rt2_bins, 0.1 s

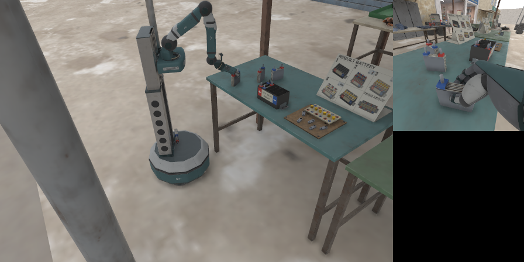R 532 6 916, 43 46 -78, 73 -69 0, 24, tips 13 27 124, 21 65 125, 5 66 125. Base. Camera 293 -1965 1919, -4 79 -61, 100 -1 -9

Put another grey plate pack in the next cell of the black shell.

0 128 128 128 126 130 130 176 128 126 128 128 130 128 128 130 128 128 128 128
